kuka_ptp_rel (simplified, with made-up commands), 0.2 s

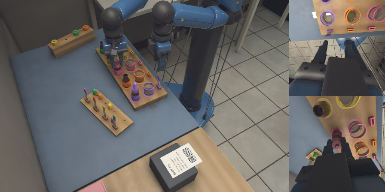R joints -46 19 81 0 -99 140, 407 121 87, 0 1 -100, -100 8 0, 27. L joints 8 -26 138 0 -112 -14, 257 239 145, 0 0 -100, -10 -99 0, 51. Torso joints 801. Base. Camera 555 880 792, -22 -60 -77, -94 34 0

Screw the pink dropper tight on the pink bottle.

R: PTP_REL {A1 -0.02, A2 -0.25, A3 1.13, A4 -0.01, A5 -0.84, A6 0.02}
R: GRIP(13.7)
L: PTP_REL {A1 -0.08, A2 -0.11, A3 0.10, A4 -0.01, A5 0.04, A6 0.07}
